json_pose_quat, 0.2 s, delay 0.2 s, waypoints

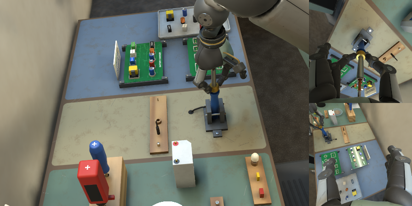R 476 -393 1139, 36 65 -67, 93 -33 17, 126, tips 0 -75 145, 23 74 147, 0 74 147, -23 74 147. L 336 -22 957, -1 -5 -100, 87 49 -3, 19, tips 0 20 145, 23 -78 145, 0 -17 146, -23 -84 143. Camera 454 727 1692, 4 -70 -72, -99 8 -13
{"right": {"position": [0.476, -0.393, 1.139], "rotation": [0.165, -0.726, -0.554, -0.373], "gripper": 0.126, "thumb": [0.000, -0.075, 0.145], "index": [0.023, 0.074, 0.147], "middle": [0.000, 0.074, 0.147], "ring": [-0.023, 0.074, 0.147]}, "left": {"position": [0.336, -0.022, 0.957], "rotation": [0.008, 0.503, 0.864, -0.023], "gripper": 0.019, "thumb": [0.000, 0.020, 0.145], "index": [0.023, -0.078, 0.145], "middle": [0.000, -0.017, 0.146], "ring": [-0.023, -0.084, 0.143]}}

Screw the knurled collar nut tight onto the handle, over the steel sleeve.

{"right": {"position": [0.476, -0.394, 1.139], "rotation": [0.164, -0.726, -0.554, -0.373]}, "left": {"position": [0.337, -0.023, 0.957], "rotation": [0.017, 0.825, 0.565, -0.015], "gripper": 0.004, "thumb": [0.000, 0.010, 0.141], "index": [0.023, -0.079, 0.145], "middle": [0.000, -0.002, 0.140]}}
